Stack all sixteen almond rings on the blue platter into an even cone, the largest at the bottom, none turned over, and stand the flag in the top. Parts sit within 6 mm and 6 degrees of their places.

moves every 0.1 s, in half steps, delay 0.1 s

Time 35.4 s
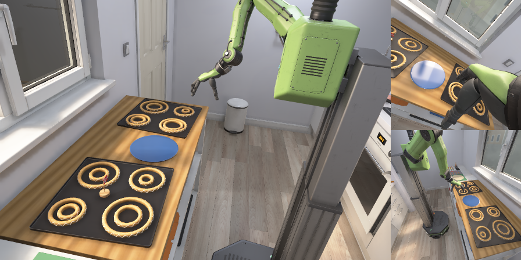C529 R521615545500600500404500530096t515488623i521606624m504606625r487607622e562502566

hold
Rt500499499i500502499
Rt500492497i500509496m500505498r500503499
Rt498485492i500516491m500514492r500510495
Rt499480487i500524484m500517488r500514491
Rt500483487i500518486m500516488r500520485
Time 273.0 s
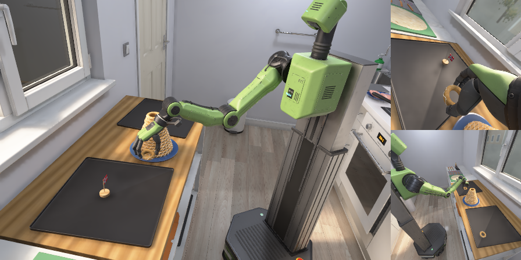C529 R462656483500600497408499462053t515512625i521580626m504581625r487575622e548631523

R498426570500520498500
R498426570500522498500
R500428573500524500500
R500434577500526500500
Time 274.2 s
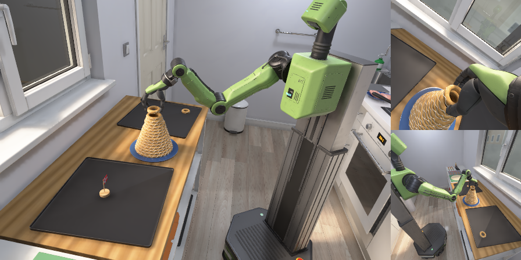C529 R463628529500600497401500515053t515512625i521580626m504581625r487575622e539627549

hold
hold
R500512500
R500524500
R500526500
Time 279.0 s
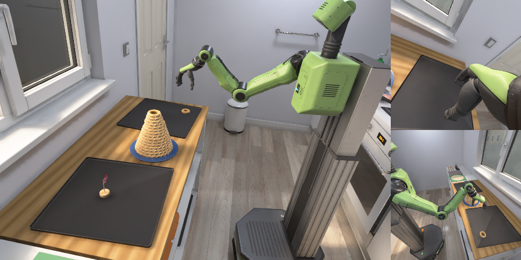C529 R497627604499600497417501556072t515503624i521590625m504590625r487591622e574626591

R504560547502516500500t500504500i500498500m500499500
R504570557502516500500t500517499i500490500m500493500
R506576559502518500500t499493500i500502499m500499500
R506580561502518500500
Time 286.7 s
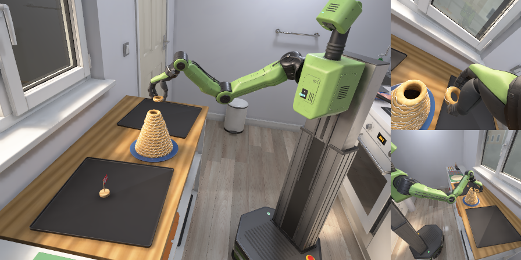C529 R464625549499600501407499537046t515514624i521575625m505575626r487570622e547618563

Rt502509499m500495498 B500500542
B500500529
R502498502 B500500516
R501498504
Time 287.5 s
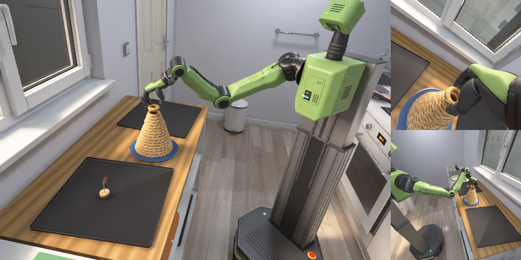C529 R462625527499600501403499526046t517514624i521575625m504575625r487570622e542618548

hold
R501510508500504500500
R500522516500506500500
R500526512500506500500
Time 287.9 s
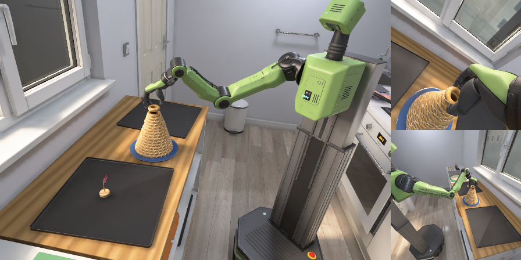C529 R462626528499600501404499528046t516514624i521575625m504575625r487570622e542618548

R501522504
R500514500
hold
hold
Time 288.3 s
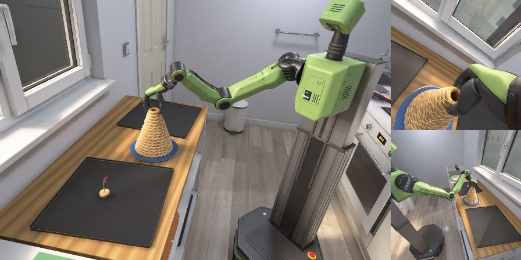C529 R462630529499600501404499530046t515514624i521575625m504575625r487570622e543620550

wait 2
Rt500505500i500498500m500498500
Rt500499500i500499500m500499500
Rt500498500i500502500m500501500r500502500
Rt500497500i500503500m500503500r500503500
Rt500497500i500504500m500504500r500505500
Rt500493500i500509500m500509500r500512500
Rt500496500m500508500r500514500
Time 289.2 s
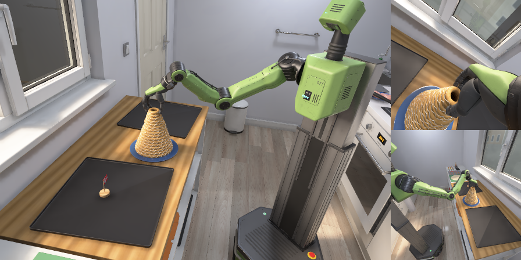C529 R462630529499600501404499530052t515511624i521578625m504578625r487572622e543620550

Rr500512500
hold
Ri500501500m500501500
R502490500
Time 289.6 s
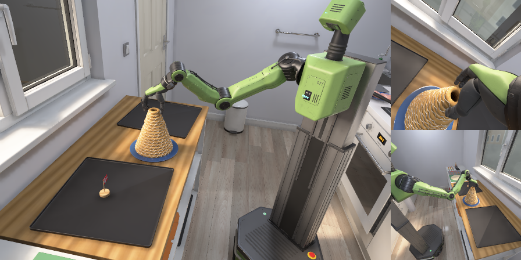C529 R462630529499600501404499530063t515507624i521585625m504586625r487587622e543620550

R502474500
R500460500500498500500
R500458498
R500468498500498500500
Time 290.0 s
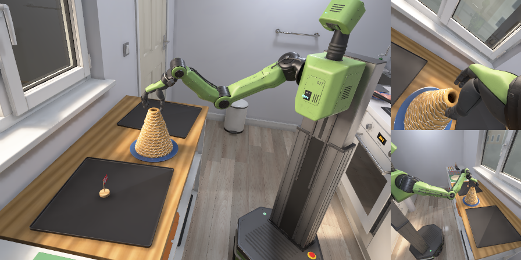C529 R462625529499600501404499529064t515507624i521586625m504586625r487587622e542618549

hold
R500496500
hold
hold
B503500503
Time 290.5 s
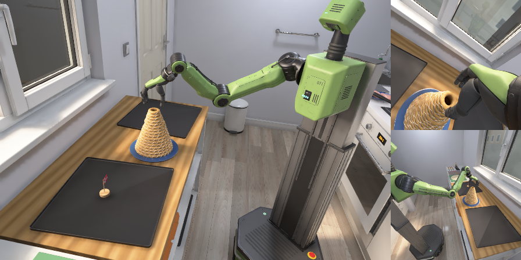C529 R462621529499600501404499528064t515507624i521586625m504586625r487587622e541616548

B513500513
B527501527
B540501541
R491508489 B550502550
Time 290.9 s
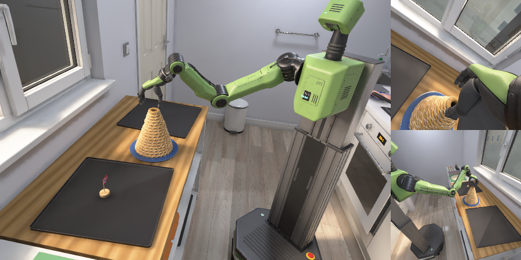C529 R458620519498600500403498524064t515507624i521586625m504586625r487587622e535616541

R497504494 B557503557
B560503559
R502498498 B558503556
B553503553
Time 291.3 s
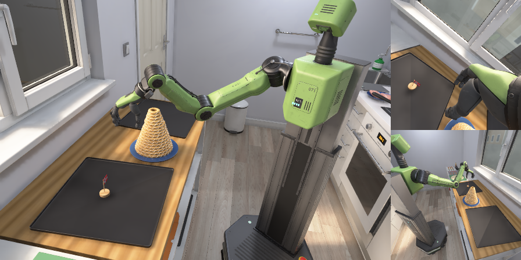C529 R441621471499600501400499508064t515507624i521586625m504586625r487587622e515616506

B546502546
B535501533
B522501520
R505494509 B509501509
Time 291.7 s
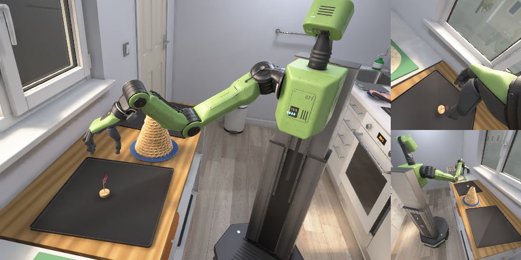C529 R434622428499600501400499494064t515507624i521586625m504586625r487587622e502616474

R503494508
R503496506
hold
hold
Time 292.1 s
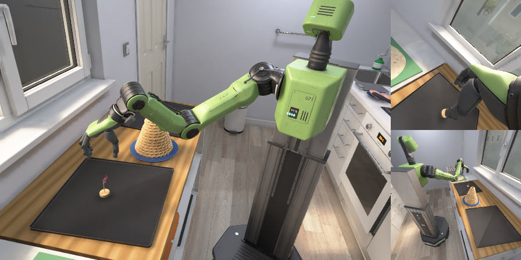C529 R434621425499600501400499493064t515507624i521586625m504586625r487587622e501616471

hold
hold
hold
R494502515500508500500t500504500i500496500m500496500r500496500 B500500500
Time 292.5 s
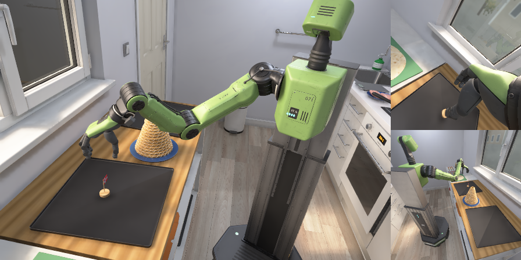C529 R434621425499600501400499493064t515507624i521586625m504586625r487587622e501616471

R484508530498516500500t500510500i500494500m500497500
R480526540498520500500t500503500i500497500m500497500r500498500
R480546544498522500500t500510500i500494500m500497500r500498500
R482568540498522500500t500498500i500501500m500499500
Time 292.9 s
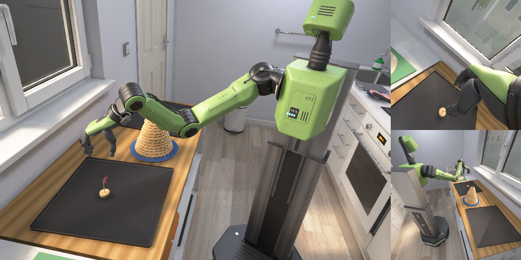C529 R431624430499600500400499502054t515513624i521581625m504583625r487584622e500616474

R483580534498520500500
R486588528498516500500
R488588527500512500500
R489580525500510500500
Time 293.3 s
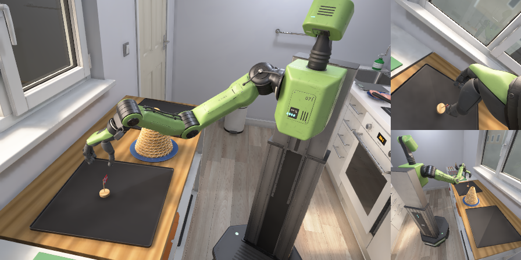C529 R428641438499600499402499517055t515512624i521582625m504582625r487583622e502622482

R491570521498508500500
R494554517498506500500
R494540511
R497520506
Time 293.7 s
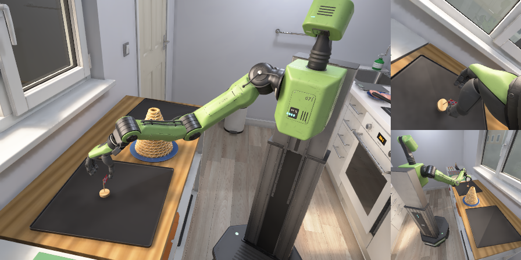C529 R426656442499600498403500524055t515512624i521582625m504582625r487583622e504627485

R500506502500500500500
hold
hold
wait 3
R502518500500498500500
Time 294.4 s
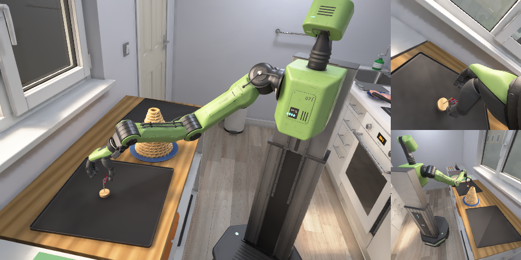C529 R425659443499600498403500524055t515512624i521582625m504582625r487583622e505627486

R502538498500496500500
R502550498500494500500
R502552498500492500500
R502548498500492500500
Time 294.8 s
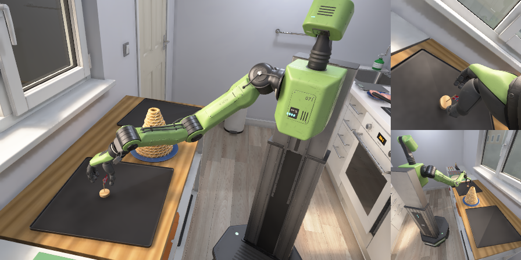C529 R425666443500600498402500521055t515512624i521582625m504582625r487583622e506629487

R502542498500494500500
R500534498500496502500
R500528500500496502500
R500516500500498500500
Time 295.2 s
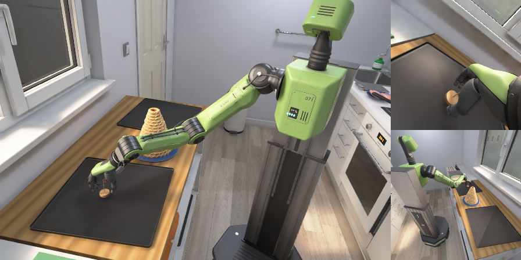C529 R426675443499600498401500517055t515512624i521582625m504582625r487583622e508632487

hold
hold
hold
Rt500508500i500492500m500492500r500491500
Rt500512500i500488500m500488500r500488500
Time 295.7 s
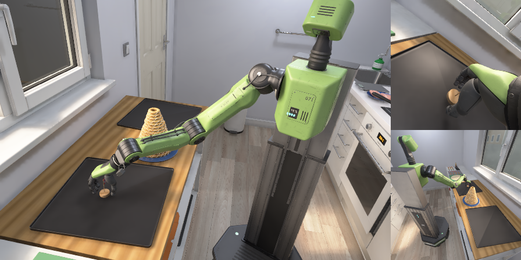C529 R426678443499600498401500516055t515512624i521582625m504582625r487583622e509632487

Rt500512500i500488500m500488500r500488500
Rt500511500i500488500m500489500r500492500
Rt500508500i500496500m500495500r500494500
Rt500500499i499500500m500499500r500495500
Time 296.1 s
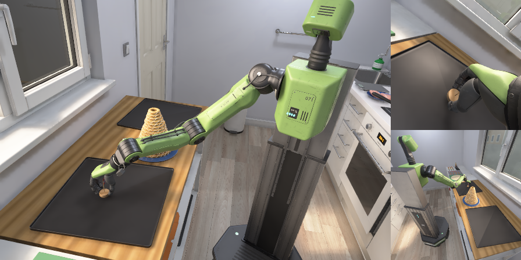C529 R426678443499600498401500516032t515523625i521570625m504570626r487570622e509632487

Rt500504498i499499499m500499499
R500502500t500507498i500497499
Rm500498499
Rt500508499i500496499m500496499r500498500
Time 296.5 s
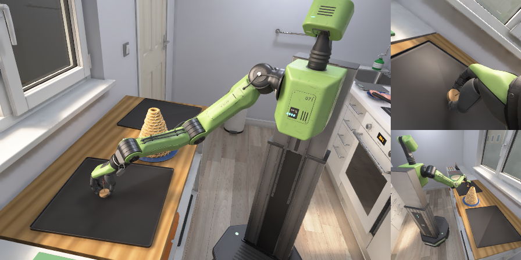C529 R425678443499600498401500516031t515523624i521569625m504570626r487565622e509632487

hold
Ri499495499
hold
R500494500
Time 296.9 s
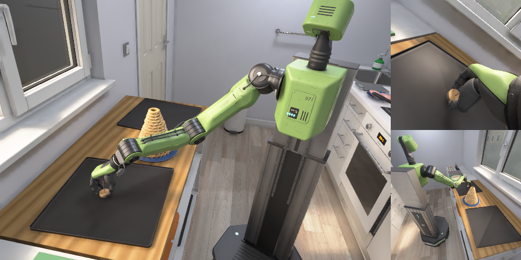C529 R425678443499600498401500516030t515523624i521569625m504569626r487563622e509632487

R500486500500502500500
R500478500
R500476500500504500500
R500476500
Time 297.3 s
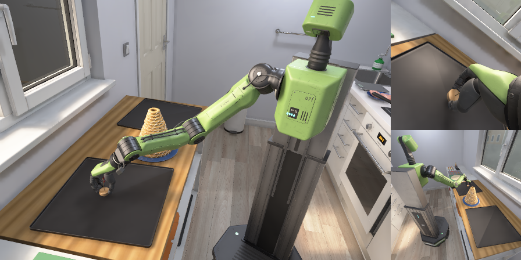C529 R425675443499600498401500517030t515523624i521569625m504569626r487563622e508632487

R500476500500502500500
R500482500500502500500
hold
hold
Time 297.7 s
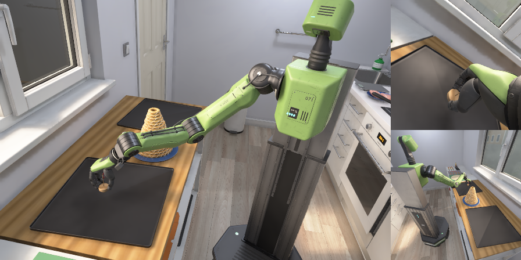C529 R425670443499600498402500519030t515523624i521569625m504569626r487563622e508631487

hold
R500478500500502500500
R500452500500506500500
R500428500500508500500
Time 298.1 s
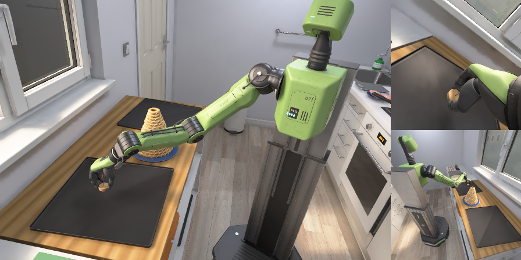C529 R425669443499600498402500520030t515523624i521569625m504569626r487563622e507630487

R502412498500508500500
R500398500500506500500
R500394500500504500500
R500396500
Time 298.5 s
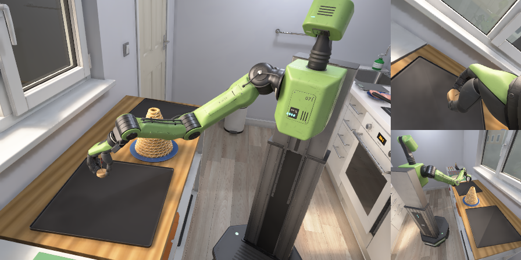C529 R425650443499600498403499525030t515523624i521569625m504569626r487563622e503625485

R500404500
R500422500500498500500
R502446500502496500500
R500470500
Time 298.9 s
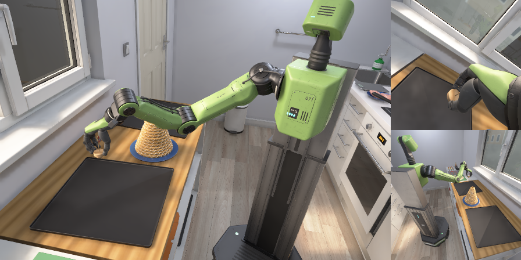C529 R425629443499600498403499525030t515523624i521569625m504569626r487563622e498617482

R500490500
hold
hold
R500500500500500500500
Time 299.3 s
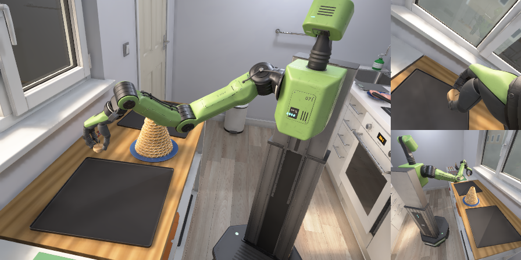C529 R425626443499600498403499524030t515523624i521569625m504569626r487563622e497615481

hold
B498500497
B490500487
B480500472
R503496508 B470501457
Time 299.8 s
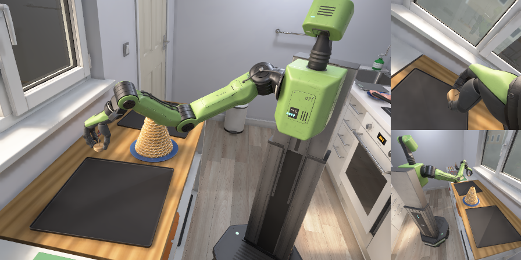C529 R425626446499600499403499525030t515523624i521569625m504569626r487563622e498615484

B462502445
R503496506 B456503437
B452503433
B450503431
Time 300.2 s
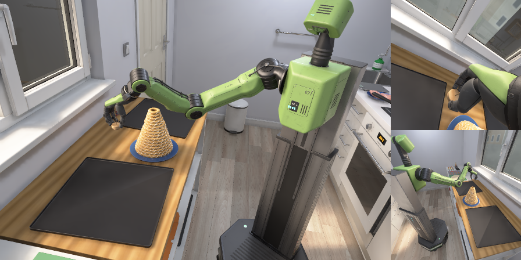C529 R432626491499600499409499541030t515523624i521569625m504569626r487563622e510615516

R502498498500500500500 B449503430
B451503431
B456503438
B463502448
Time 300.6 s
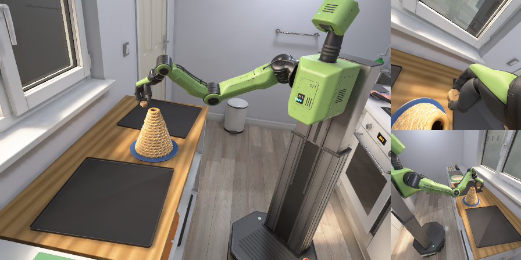C529 R453626547499600499420499559030t515523624i521569625m504569626r487563622e534615554

R497502494 B471501460
R497502492 B481501473
B491501486
R497504495
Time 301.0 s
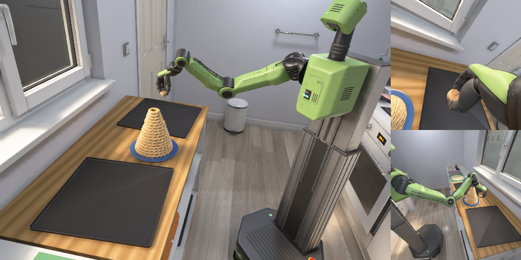C529 R471625577498600499428499569030t515523624i521568625m504569626r487563622e552615574

hold
hold
hold
Rt499507499i500496500
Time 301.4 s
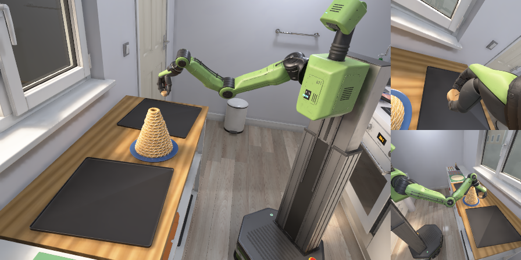C529 R471626578498600499428500570030t515523624i521568625m504569626r487563622e553615575

hold
R498500498
hold
hold
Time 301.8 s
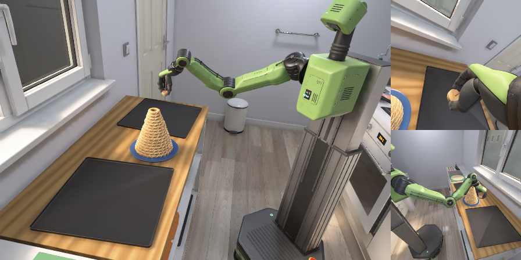C529 R471626578498600499428499570030t514523624i521568626m504569626r487563622e553615575

R498496486500494500500
R496494469500488500500
R493494451500482500500
R490492440500476500500
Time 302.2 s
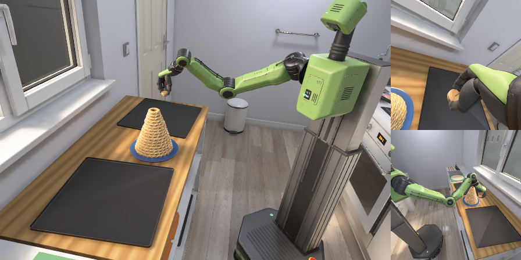C529 R471625575498600499425500566030t514523624i521568626m504569626r487563622e552615573

R487488430500472500500
R486486423500470500500
R487488419500470500500t501508499
R485488415500468500500
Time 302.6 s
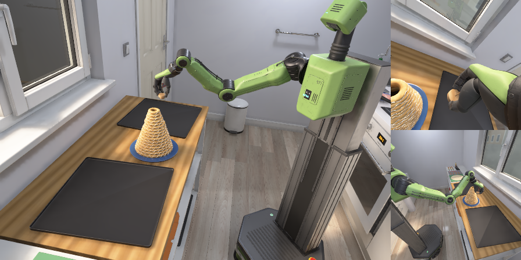C529 R468623561499600499413500550030t514523624i521568626m504569626r487563622e550615565

R485488415500468500500
R487486417500470500500
R488486424500474500500
R489488430500476502500
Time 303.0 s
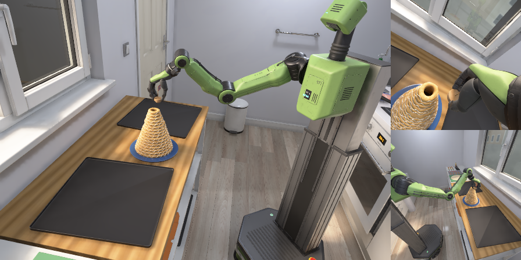C529 R465620543499600498404500528030t514523625i521568626m504569626r487563622e548614554

R490490442500480502500
R492494456498486500500
R495496475
hold
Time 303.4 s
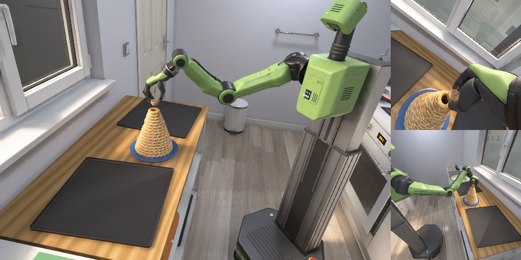C529 R463618530499600498401500513030t514523625i521568626m504569626r487563622e546611546

hold
hold
R500510500
R500522500t502507499i500496499
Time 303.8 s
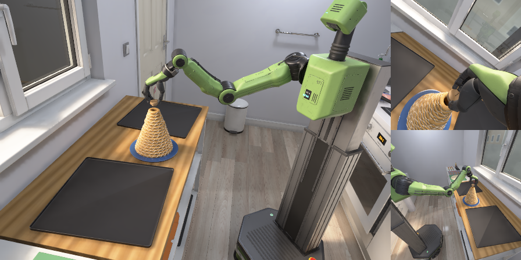C529 R463618529499600498401500512030t514523625i521568626m504569626r487563622e546610545

R500526500
R500526500500500500500
R502524500t500506499i500497499
R502524500t500505499i500498499m500497499
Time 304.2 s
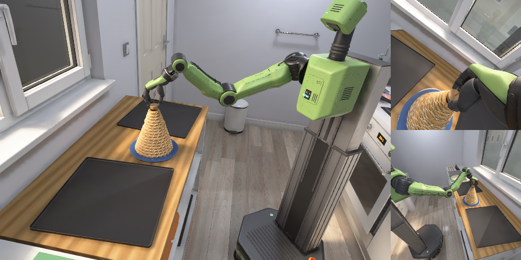C529 R462623529499600498401500513030t516523625i521568626m504569626r487563622e547613546

R500514500
hold
hold
R500500500500500500500t500504499m500498499
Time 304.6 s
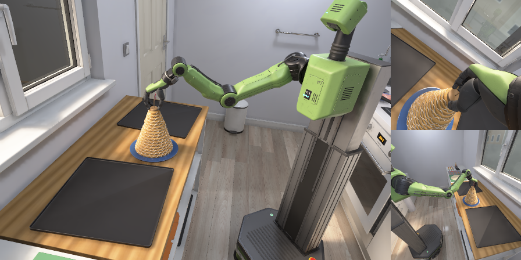C529 R463626529499600498401500513031t515523625i521569625m504569625r487563622e548615546

Rt500501500i500499500m500499500
Rt500499500i500501500m500501500r500501500
Rt500498500i500502500m500502500r500503500
Rt500497500i500504500m500504500r500504500
Rt500496500i500505500m500505500r500505500
Rt500489500i500512500m500512500r500518500
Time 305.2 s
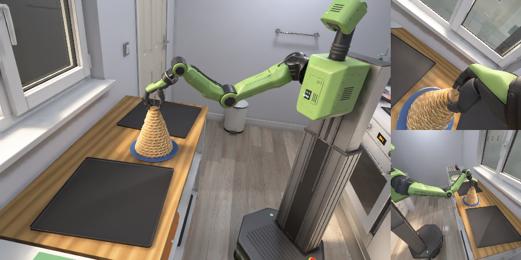C529 R463627529499600498401500513036t515520625i521571625m503572626r487566622e548615546

Rt500483500i500518500m500518500r500518500
Rr500515500
Rr500512499
Rt500497500
